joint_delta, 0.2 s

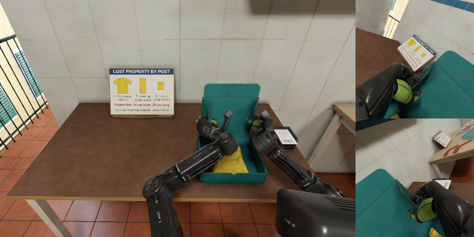R joints 64 16 -48 98 -8 -93 133, 660 -108 1033, 88 33 -33, 35 -94 -1, 24, tips 15 27 125, 21 64 125, 4 67 125, -12 67 122, -28 69 109. L joints 71 18 -58 96 -2 -94 141, 662 90 1032, 88 -34 -34, -37 -93 -1, 23, tips 15 -27 124, 22 -64 124, 4 -67 125, -13 -67 122, -28 -69 109. Torso joints 293. Base. Camera -57 230 1572, 80 1 -60, 0 -100 -1

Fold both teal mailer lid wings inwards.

R498507507504511504492501t500500500i501501500m500501500l500500500 L497508504505505506496502t500501500i499498500m500499500r500499500l500499500 B500500500
